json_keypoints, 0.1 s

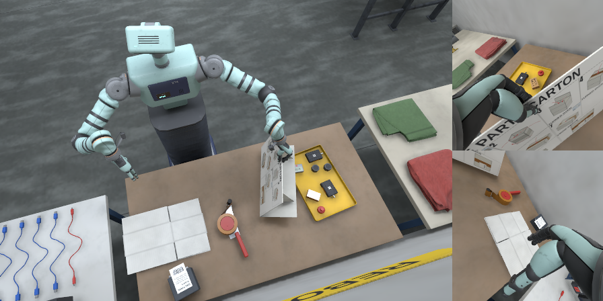R 418 -261 380, -16 -7 -98, 91 36 -18, 81, tips 13 -10 103, 18 89 104, 3 90 105. L 551 422 323, 22 -32 -92, -40 -89 22, 0, tips 13 -34 104, 18 -43 105, 3 -43 104. Base. Camera 964 58 1480, -42 10 -90, 28 96 -2
{"right": {"points": [437.6, -252.7, 497.6, 371.8, -279.0, 388.5, 463.8, -242.5, 370.6], "thumb": [12.7, -10.4, 103.3], "index": [17.8, 89.0, 104.3], "middle": [3.4, 89.6, 105.3]}, "left": {"points": [524.3, 460.8, 433.3, 547.2, 413.0, 325.2, 555.2, 430.8, 320.9], "thumb": [13.2, -33.9, 103.6], "index": [17.6, -43.2, 104.9], "middle": [2.8, -43.0, 104.2]}, "base": [0.0, 0.0, 0.000]}

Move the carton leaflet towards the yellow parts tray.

{"right": {"points": [437.5, -253.5, 497.6, 371.7, -279.5, 388.4, 463.7, -243.0, 370.6], "thumb": [12.6, -10.3, 103.3]}, "left": {"points": [551.3, 435.6, 435.1, 580.5, 391.8, 326.9, 586.3, 410.4, 322.7], "thumb": [16.9, -64.1, 85.6], "index": [15.7, -21.8, 92.9], "middle": [4.2, -33.7, 98.9]}, "base": [0.0, -0.1, 0.000]}
